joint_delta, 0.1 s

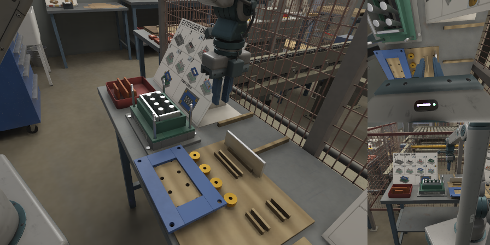R joints 28 32 17 84 -9 66 102, 599 -157 153, 0 0 -100, 93 -36 0, 20. Torso joints 502. Base. Camera 143 -404 427, 64 51 -57, 64 -76 3

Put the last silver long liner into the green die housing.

R547533490466497501441502 B500500500
